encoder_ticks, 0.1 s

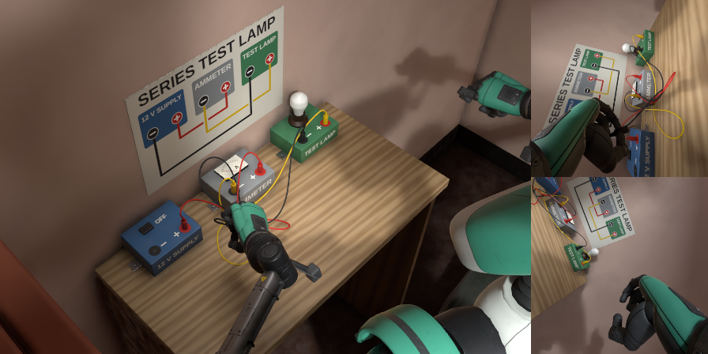R joints 51 96 -37 129 56 -29 11, 535 -298 220, 64 -15 -75, 64 64 42, 11, tips 17 28 106, 18 66 107, 6 44 74, -10 40 66, -22 39 60. L joints 55 88 -54 138 21 -52 33, 510 296 136, 55 41 -73, -79 53 -29, 0, tips 18 -35 106, 19 -56 108, 7 -45 63, -10 -43 55, -22 -42 51. Torso joints 219. Base. Camera -191 542 1153, 59 -28 -76, -43 -90 -1
2624,3136,1630,3517,2686,1723,2172,11,17,28,106,18,66,107,6,44,74,-10,40,66,-22,39,60,2677,3051,1434,3617,2287,1457,2426,0,18,-35,106,19,-56,108,7,-45,63,-10,-43,55,-22,-42,51,219,0,0,2048

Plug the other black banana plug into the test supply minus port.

2623,3134,1630,3516,2684,1721,2173,11,17,29,106,17,66,107,6,44,74,-10,40,66,-21,39,59,2650,3234,1394,3601,2199,1690,2411,0,20,-58,91,24,-35,92,7,-45,63,-10,-43,55,-22,-42,51,219,0,0,2048
